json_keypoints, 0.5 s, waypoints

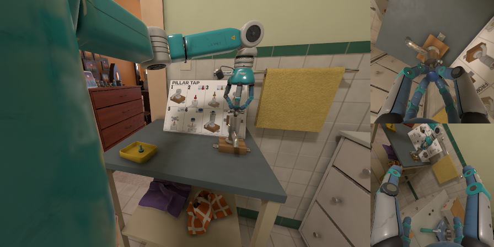R 382 -350 473, 42 82 -40, 91 -41 11, 126, tips 0 -73 123, 72 0 123, 0 72 123, -72 0 123. L 543 331 177, -1 1 -100, -49 87 1, 20, tips 0 17 124, 16 0 124, 0 -16 124, -16 0 124. Head 55 19. Camera 130 76 268, 55 77 -33, 81 -58 0
{"right": {"points": [332.1, -447.4, 521.7, 315.7, -319.8, 465.2, 448.2, -379.4, 481.3], "thumb": [0.0, -72.6, 123.2], "index": [72.4, 0.0, 123.3], "middle": [0.0, 72.4, 123.3], "ring": [-72.4, 0.0, 123.3]}, "left": {"points": [544.6, 329.9, 296.8, 533.7, 347.8, 177.0, 553.0, 313.3, 176.6], "thumb": [0.0, 16.8, 123.9], "index": [16.4, 0.0, 124.4], "middle": [0.0, -16.1, 123.7], "ring": [-16.2, 0.0, 124.2]}, "head": [0.952, 0.340]}

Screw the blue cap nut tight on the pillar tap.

{"right": {"points": [332.7, -446.9, 521.7, 316.6, -319.3, 465.2, 448.9, -379.1, 481.2]}, "left": {"points": [545.0, 330.1, 295.5, 548.7, 340.2, 175.5, 538.6, 320.9, 175.5], "thumb": [0.0, 3.4, 116.0], "index": [-3.8, 0.0, 112.0], "middle": [0.0, 1.4, 113.0], "ring": [3.5, 0.0, 112.6]}}
